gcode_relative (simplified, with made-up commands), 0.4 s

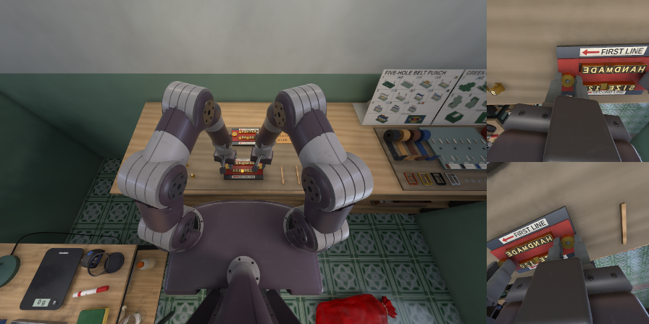R 372 -82 60, 0 0 -100, -21 -98 0, 25. L 372 80 59, 1 0 -100, -21 -98 0, 25. Base. Head 0 62. Camera 7 0 788, 47 0 -88, 0 -100 0

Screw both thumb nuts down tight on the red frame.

T1 G91 G1 X-0.3 Y-0.3 Z-0.2 A0.0 B0.1 C-18.3 S15.4
T2 G91 G1 X0.1 Y0.3 Z-0.3 A0.0 B0.0 C-18.3 S17.3
